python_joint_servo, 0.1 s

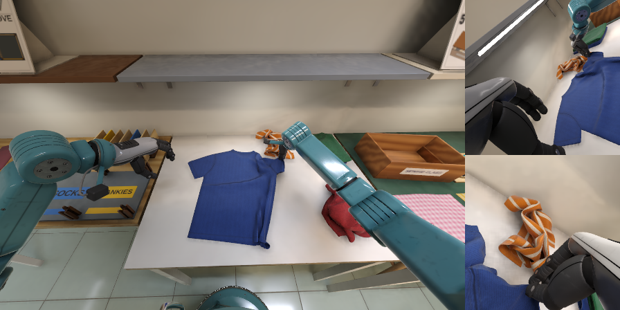R joints 54 22 -42 76 15 -79 53, 640 -231 835, -2 1 -100, 93 -37 -2, 0, tips 19 35 124, 22 47 125, 5 40 122. L joints 28 46 -10 135 57 -76 10, 454 200 994, 21 -15 -96, -78 57 -26, 52, tips 15 -13 125, 21 -81 125, 4 -80 125. Torso joints 284. Base. Head -1 46. Camera 158 -1 1341, 70 -1 -72, -2 -100 0
right.servo_j([0.945, 0.381, -0.726, 1.325, 0.257, -1.379, 0.924])
right.gripper.move(0.000)
right.move_thumb(0.019, 0.035, 0.124)
right.move_index(0.022, 0.047, 0.125)
right.move_middle(0.005, 0.040, 0.122)
left.servo_j([0.495, 0.810, -0.176, 2.356, 0.993, -1.335, 0.179])
left.gripper.move(0.052)
left.move_thumb(0.015, -0.013, 0.125)
left.move_index(0.021, -0.081, 0.125)
left.move_middle(0.004, -0.080, 0.125)
torso.move(0.284)
base.move(0.000, 0.000, 0.000)
head.move(-0.017, 0.800)

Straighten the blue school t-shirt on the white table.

right.servo_j([0.955, 0.388, -0.717, 1.338, 0.255, -1.392, 0.920])
right.move_thumb(0.019, 0.062, 0.112)
right.move_index(0.018, 0.027, 0.114)
right.move_middle(0.005, 0.037, 0.119)
left.servo_j([0.495, 0.809, -0.178, 2.358, 0.990, -1.336, 0.181])
left.move_thumb(0.015, -0.013, 0.124)
left.move_middle(0.004, -0.081, 0.125)
